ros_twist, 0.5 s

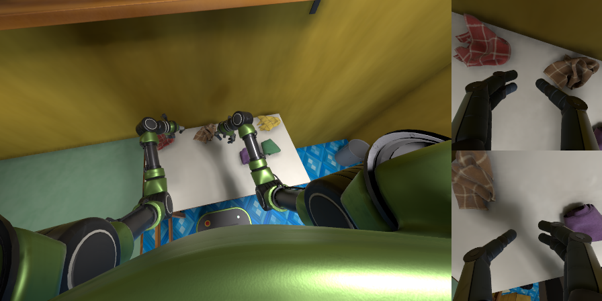R 551 -94 137, 8 4 -100, -36 -93 -7, 35, tips 0 -25 145, 12 27 146, -12 27 146. L 638 179 149, 35 -3 -94, 18 -98 9, 30, tips 0 24 145, 12 -23 146, -12 -23 147. Base. Head -11 63. Camera 96 -12 900, 44 -9 -89, -19 -98 0

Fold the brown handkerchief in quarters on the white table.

right_twist: {linear: {x: 0.077, y: 0.126, z: -0.018}, angular: {x: 0.03, y: -0.07, z: -0.31}}
right_gripper: {position: 0.034}
right_thumb: {thumb_x: 0.000, thumb_y: -0.004, thumb_z: 0.003}
right_index: {index_x: 0.000, index_y: -0.001, index_z: 0.002}
right_middle: {middle_x: 0.000, middle_y: -0.001, middle_z: 0.002}
left_twist: {linear: {x: -0.005, y: 0.042, z: 0.029}, angular: {x: -0.13, y: 0.02, z: 0.00}}
left_gripper: {position: 0.030}
left_thumb: {thumb_x: 0.000, thumb_y: 0.000, thumb_z: 0.000}
left_index: {index_x: 0.000, index_y: 0.000, index_z: 0.000}
left_middle: {middle_x: 0.000, middle_y: 0.000, middle_z: 0.000}
cmd_vel: {linear: {x: 0.000, y: 0.000}, angular: {z: 0.000}}
head: {pan: 0.00, tilt: 0.00}
